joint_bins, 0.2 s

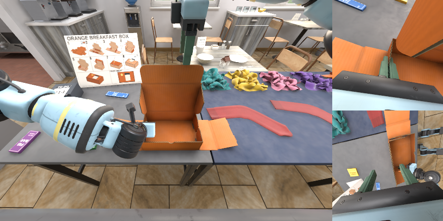R joints 146 11 -87 66 -72 106 -34, 559 -55 320, 4 0 -100, -100 -3 -4, 66. L joints 128 26 -118 128 34 -83 116, 501 97 42, 73 0 -68, 0 -100 0, 2. Torso joints 355. Base. Head 0 48. Camera 210 1 454, 67 0 -74, 0 -100 0

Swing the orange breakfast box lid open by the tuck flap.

118 132 126 141 127 121 135 90 128 128 128 127 128 129 128 0 128 128 128 128 128 128
